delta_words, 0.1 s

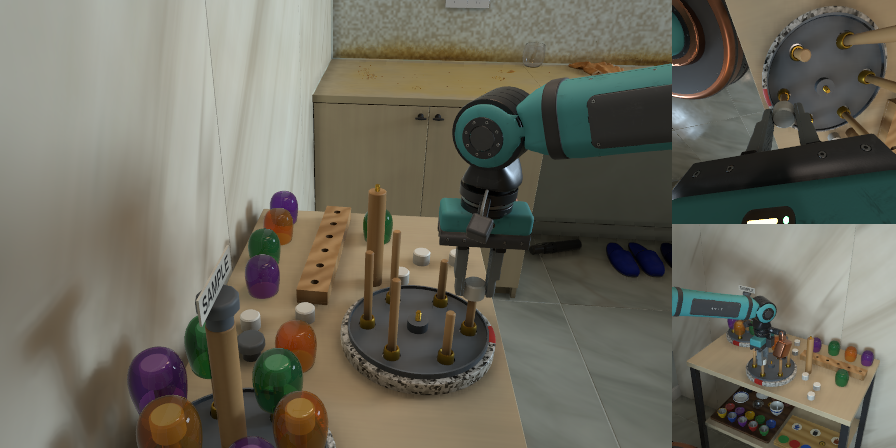R 190 434 630, 0 100 0, -99 0 11, 29. Camera 1316, 0 47 88, 100 0 0

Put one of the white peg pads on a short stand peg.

R down 1 open 11
